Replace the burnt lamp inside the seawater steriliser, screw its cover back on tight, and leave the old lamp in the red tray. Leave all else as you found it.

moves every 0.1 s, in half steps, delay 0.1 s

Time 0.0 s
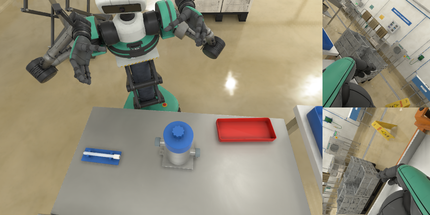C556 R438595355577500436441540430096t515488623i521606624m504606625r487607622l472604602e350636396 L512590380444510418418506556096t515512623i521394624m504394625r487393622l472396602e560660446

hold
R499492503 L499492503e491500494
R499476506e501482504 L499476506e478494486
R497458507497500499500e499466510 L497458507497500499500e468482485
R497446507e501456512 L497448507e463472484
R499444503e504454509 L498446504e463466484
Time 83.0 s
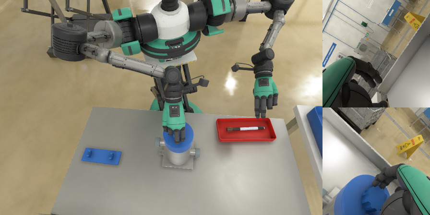C556 R506651319499600500521500402053t515512624i524580625m506581625r490541566l479539559e420581364 L588656339515582445536547580032t515477625i524430625m506430625r490460566l478461559e629616459

R496502498501450497500t500505500i500495500m500494500
R499504498502476499500t501511499i499495500m500495499r500500499l500500499
R500504500t502525494i499489498m500489496r500500497l500500498
Rt504538487i498481496m500482494l501500497
R500502500t504539484i498479494m500481493r500500497
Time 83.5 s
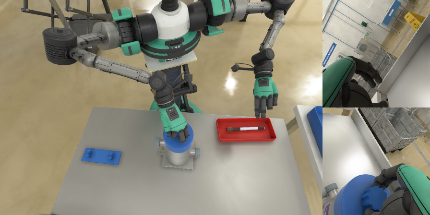C556 R505652319500600500543500410036t515523623i524574625m506575624r490541564l479539558e415584366 L588656339516582445536547581032t515477625i524430625m506430625r490460566l478461559e629616459

Rt504541483i498477493m499477492r500500497l501501497
hold
R500502500500506500500t504537485i498479494m499479493r500500497l500500498
R500502500500540500500t503534487i497481495m500482494r499500497l500500498
R500502500502582499500t503530490i497484496m501484495l500500498e568466484
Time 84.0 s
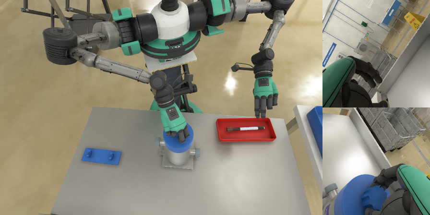C556 R505652319500600500538500408034t515524624i525572625m505574625r491541560l479540554e415584366 L588656339516582445536547580032t515477625i524430625m506430625r490460566l478461559e629616458

R500502500500606500500t503527492i497485497m501485496r500501497l500501498
R500504500501610502500t503525493i498486497m500486496r500501498
R500504500501610502500t502523494i498487498m500487497l500501499
R498504501501610502500t502521495i498488498m500488497r500501499l500501499e604496484
R498504501501610502500i498489498
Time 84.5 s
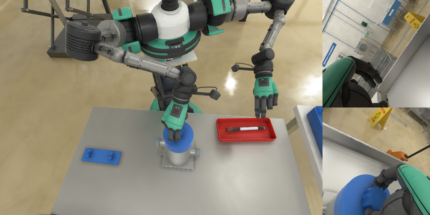C556 R506652319501600500447500415035t515523624i524573625m506574625r490541557l478541552e437578360 L588656339516582445536547581032t515477625i524430625m506430625r490460566l478461559e629616458

R498504501501610502500r500501499
R497504502501610502500t502521494m499489497r499501499
R497504502501610502500
R498504504501610502500t502523494
R498504504503610501500t502525493i498488497m500488497
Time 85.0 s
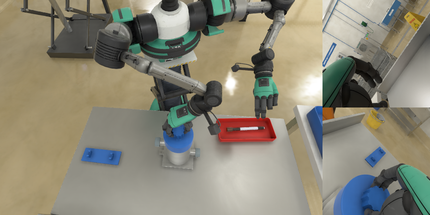C556 R506652318500600499401500511036t516522624i524572625m506573625r490543556l478541551e460586356 L588656339516582445536547581032t515477625i524430625m506430625r490460566l478461559e629616458

R498504504502610499500t501526492i498487497m500488496e525534491
R498504504500610500500
R499504503500610500500t501527492
R499504503502608499500t501528492
R499504503502608499500
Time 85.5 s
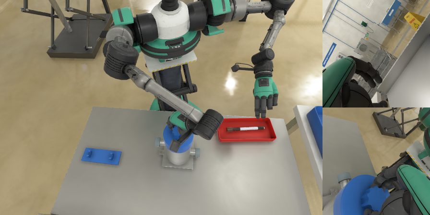C556 R506652318500600499448501585035t516522624i524572625m506572625r490543556l478541551e463593354 L588656339516582445536547581032t515477625i524430625m506430625r490460566l478461559e629616458

R501504504502610499500
R501504504502610499500t501526492i498488497m500489497e416488500 Le500502500
R501504504501610497500
R501504504501610497500t501525493i499489498m500490498
R501504504502610499500
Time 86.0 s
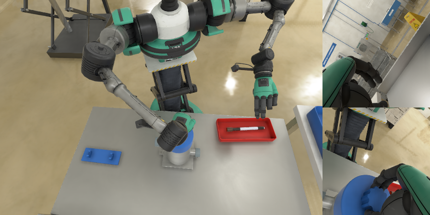C556 R505653319499600499544501590035t515521624i524571625m506572625r490543556l478541551e445592353 L588656339515582445536547581032t515477625i524430625m506430625r490460566l478461559e629616458

R501504504502610499500e395482534
R502504503501612497500e398490539
R502504503499610498500t505524494i498491498m500490497e408494542
R502504503499604498500t504519496i498493498m500492498
R502502503501568497500t502507499i499497499m500497499
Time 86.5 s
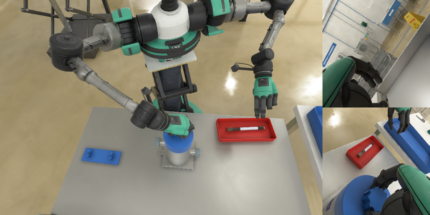C556 R505653319499600500599501510035t512521624i524571625m506573625r490543556l478541551e419588362 L588656339516582445536547580032t515477625i524430625m506430625r490460566l478461559e629617458

R501500504501528497500t500499500i501500500m500501500
R501498502i501501500
R501496502t501499500i500502500m500501500
R499496503500486500500t501498500i500503500m500502500
R498496501500470500500t501496500i500506500m500505500r500500501l500500501
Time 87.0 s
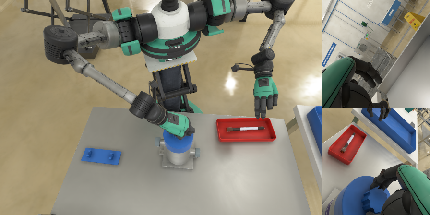C556 R506653319500600500599500490040t512519624i524572625m506575625r490543556l478541551e415583366 L588656339516582445536547581032t515477625i524430625m506430625r490460566l478461559e629616458

R499498498498438501500t502493500i500508500m500508500r500500503l500500503
R499500496498406501500t502494500m500505500r500499504l500499503
R501502497500392500500t502497500i499504500r500498507l501498506
R501500497502388499500r500499504l501499503
R502500499502388499500r500501504l500500503
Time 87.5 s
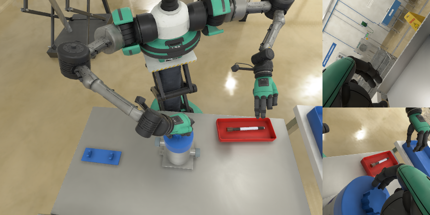C556 R505652319500600499580501559054t514512624i524581625m506581625r490541562l478540556e424593358 L588656339516582445536547581032t515477625i524430625m506430625r490460566l478461559e629616459

R502500499501388502500r500500502l500500502
R502500499499388503500r500500502
R502500499499388503500e603504496
R500500500499388503500r500499501l501500501
R500500500498388501500e574478511
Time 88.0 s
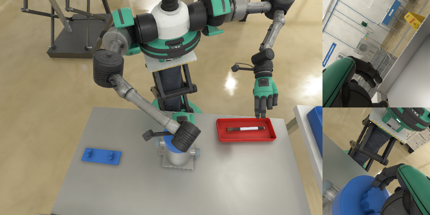C556 R506653319501600500489500599054t514512624i524581625m506581625r490541565l478540559e451598351 L588657339516582445536547581032t515477625i524430625m506430625r490460566l478461559e629616458

R501498502498388501500r500499501e560460518
R500498500497386502500l500499501
R500500500497386502500e514460514
R499498498498388501500
R499498498498388501500
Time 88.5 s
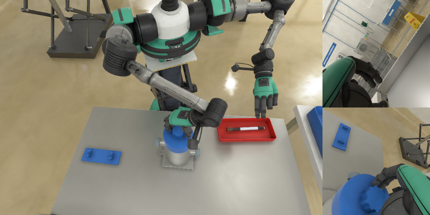C556 R506653319501600500408501540054t514512624i524581625m506581625r490540566l478539560e463590355 L588656339516582445536547580032t515477625i524430625m506430625r490460566l478461559e629616458

R500498500498388501500
R500498500498388501500e451456516
R498498501497388499500
R499498503497390499500
R499498503500390500500
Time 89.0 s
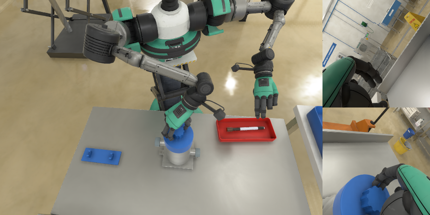C556 R506653319500600500420500441054t514512624i524581625m506581625r490540566l478539560e451579358 L588656339515582445536547580032t515477625i524430625m506430625r490460566l478461559e629616458

R498498501500388500500
R498500501500388500500e396506521
R500498500499390498500
R500498500501392497500t501503500i500498500m500498500
R497500499499418498500t501508500i500492500m500492500
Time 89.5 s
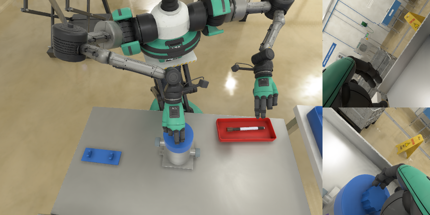C556 R506652319499600500510500401054t514512624i524581625m506581625r490540566l478539560e425580363 L588656339515582445536547580032t515477625i524430625m506430625r490460566l478461559e629617459

R497502499499450498500t500512500i500488500m500488500
R500504500502476499500t500511500i500488500m500488500
R502506499t500503500i500499500m500499500
R501506502502500499500t501512497i499494498m500494497r500500499l501501498
Rt503530490i498487496m500487494r500500497
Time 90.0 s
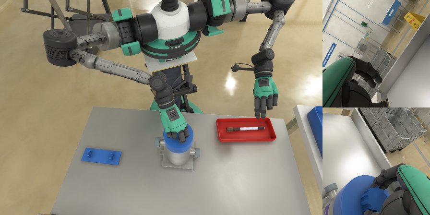C556 R506653319500600499543499410038t515521624i524573625m506574625r490540566l478539560e415585365 L588656339516582445536547580032t515477625i524430625m506430625r490460566l478461559e629617458

Rt505542482i498479493m500479491l501500497
Rt505540483i498479494r500500497l501500497
R500502500500506500500t505542482i498476493m499477491r500500497
R500502500500538500500r500500497l501500498e529480493
R500504500503576501500r500500497l500500498
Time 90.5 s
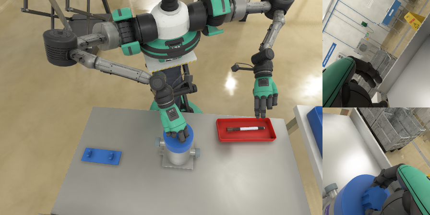C556 R505653319500600499539499408034t514524624i525572625m506573625r490540562l479539556e415585365 L588656339516582445536547581032t515477625i524430625m506430625r490460566l478461559e629617458

R500504500503596501500
R500504500500602500500t506541482i496477493r500501497l500500498e595472480
R498504501498602501500
R498504501501602502500t507541482m500477492l500501498
R498504501501602502500
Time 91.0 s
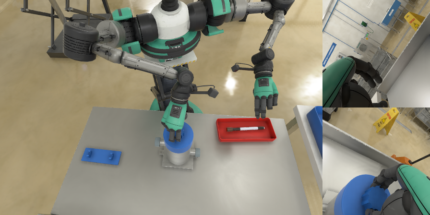C556 R506653319501600499455500411034t515523624i525572625m505573625r490540558l479539553e435578361 L588656339516582445536547581032t515477625i524430625m506430625r490460566l478461559e629617458

R498504501501602502500r500501499
R498504501501602502500e577518490
R498504501501602502500m499478492r500501499l500501499
R498504501501602502500
R498504501502602499500t504541482i497478493m499479492r499501499l500501499
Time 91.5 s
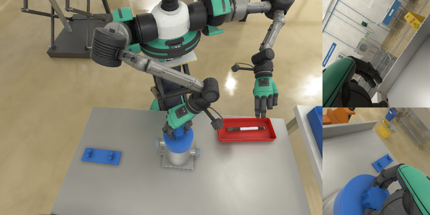C556 R506653319500600499401500483034t516523624i525572625m506572625r490542557l478541551e456582357 L588656339516582445536547581032t515477625i524430625m506430625r490460566l478461559e629616458

R497504502500602500500t504540483r499501499
R498504504501598502500
R499504503503578501500
R499504503502556499500t503540483i497479494m500481493r500501500
R499504503500544500500
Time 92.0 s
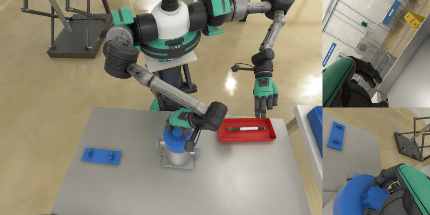C556 R506653318500600500420500560034t517523624i525572625m505572625r490542556l478542551e463592354 L588656339516582445536547581032t515477625i524430625m506430625r490460566l478461559e629616458

R499504503501540502500
R499504503501540502500
R499504503500542500500t502539484
R501504504502542499500e489502498
R501504504502540499500
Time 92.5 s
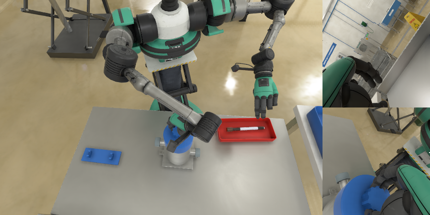C556 R506653318500600499448501585034t515522624i525571625m506572625r490543556l478542551e462595353 L588656339516582445536547581032t515477625i524430625m506430625r490460566l478461559e629616458

R502504503500540500500
R503502505500540500500t507540485i497482495
R503502505502532499500
R505502504502522499500t510539485m500481494
R505502504502518499500t510539485i496484495m500482494
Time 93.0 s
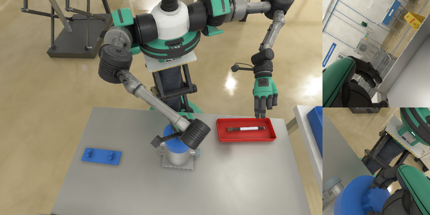C556 R505653318500600499477501597034t510521624i525569625m506572625r490543556l478542551e458595353 L588656339516582445536547581032t515477625i524430625m506430625r490460566l478461559e629617458

R505502504502516499500t511538486
R505504504500514500500t512537487m498483494
R501500502500498500500i497485496
hold
R503500501t512537486
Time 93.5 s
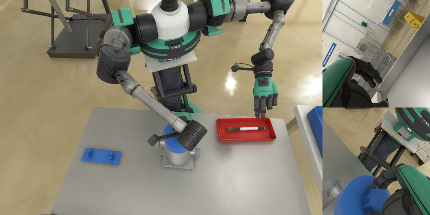C556 R505653318500600500481501598035t511521624i524570625m506572625r490543556l478542551e456595352 L588656339516582445536547581032t515477625i524430625m506430625r490460566l478461559e629617459

hold
hold
R504500502t512538486i497483495m499482494
R505500504500506500500
R505500504500518500500
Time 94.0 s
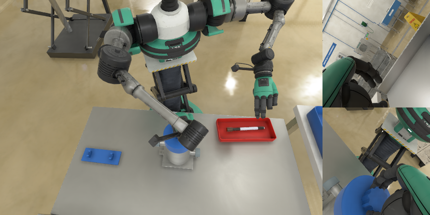C556 R505653318500600500481500598035t512521624i524570625m506572625r490543556l478542551e457595352 L588656339516582445536547581032t515477625i524430625m506430625r490460566l478461559e629617459

R503500505500534500500
R503500505502542499500
R503500505502540499500t513538486
R505500504500526500500
R507500503500512500500
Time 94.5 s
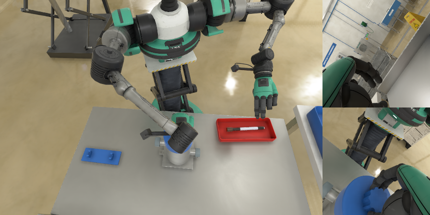C556 R505653319500600500508500600034t509521624i525569625m506572625r490543556l478542551e451595352 L587656339516582445536547581032t515477625i524430625m506430625r490460566l478461559e629617458

Rt519537486i496485495m499483494
hold
Rt515528492i497489497m499487496
R507498503t505510499i499496499m500495499
R507496503t500499500i500501500m500501500
R507494503t500499500i500502500
R504494502t500499500i500502500m500502500
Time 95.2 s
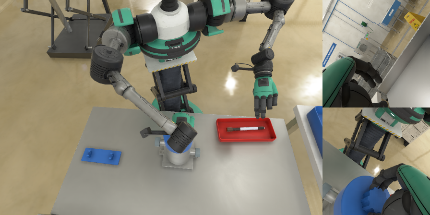C556 R505653319500600500510500600038t509519624i526570625m506573625r490543556l478542551e451595352 L588656339516582445536547581032t515477625i524430625m506430625r490460566l478461559e629617459

Rt500499499i500502500m500503500
R500492500t501496499i499505500m500506500r500499501l500499501
R498476501t504491500i499510500m500511500r500499502
R498456501499504498500t505487501i499515500m500514500r500498506l501498505
R498442504501514494500i499513500m500511500r500499504l501499504
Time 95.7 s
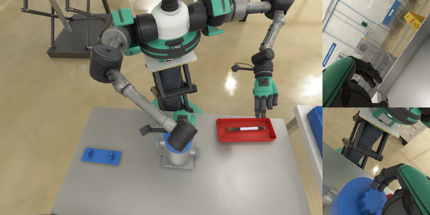C556 R506649319500600500512500599053t511512623i525578625m506582625r490542557l478541552e450594352 L588656339516582445536547581032t515477625i524430625m506430625r490460566l478461559e629617459

R495438511504526488500t503494500m500505499r500499507
R494452516502538482500m500501500l501499503e431472515
R492470517502546477500t501500500r500499504
R492480520501550476500r500500502l501499503
R494480521499550477500r500500501
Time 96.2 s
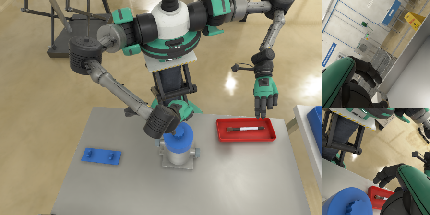C556 R505637322515599499541495591070t515504624i524589625m506589625r490540565l479539558e436587356 L588656339515582445536547580032t515477625i524430625m506430625r490460566l478461559e629617459

R494480521496550476500
R494482521495550477500l500501501
R494482523492550477500
R494482523488550479500
R497482524487550480500
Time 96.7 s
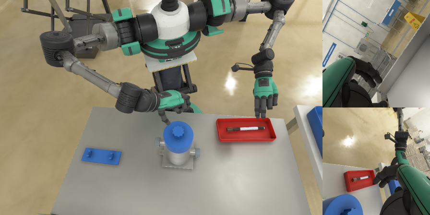C556 R504632327530594482576487563070t515504624i524589625m506589625r490540566l479539559e410588367 L588656339515582445536547580032t515477625i524430625m506430625r490460566l478461559e629617459

R497482524485548481500
R498482523485548484500e442522553
R500482522485546484500e453526545
R501484519487536487500e467520534
R500488514490526492500e480514520
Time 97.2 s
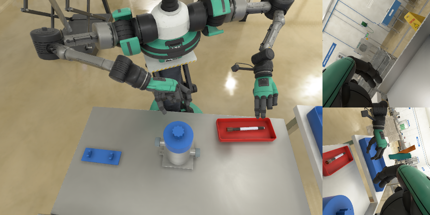C556 R504627332531584456594480527070t515504624i524589625m506589625r490540566l479539560e393592382 L588656339515582445536547580032t515477625i524430625m506430625r490460566l478461559e629617459

R500494507495514496500
hold
hold
hold
hold
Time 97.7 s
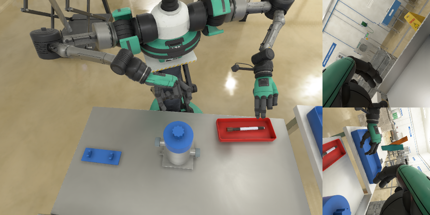C556 R504626333529582450596478520070t515504624i524589625m506589625r490540566l479539560e391594384 L588656339516582445536547581032t515477625i524430625m506430625r490460566l478461559e629617459

hold
hold
hold
hold
hold
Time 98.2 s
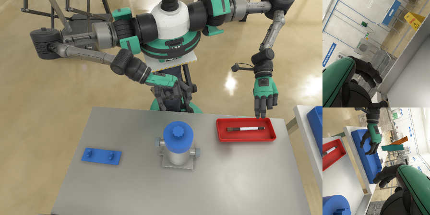C556 R504626333529582450596478520070t515504624i524589625m506589625r490540566l479539560e391594384 L588656339516582445536547580032t515477625i524430625m506430625r490460566l478461559e629617459

hold
hold
hold
hold
hold
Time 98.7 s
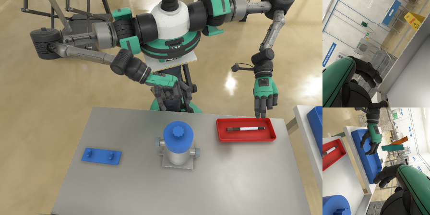C556 R504626333529582450596478520070t515504624i524589625m506589625r490540566l479539560e391594384 L588656339516582445536547581032t515477625i524430625m506430625r490460566l478461559e629617459

done
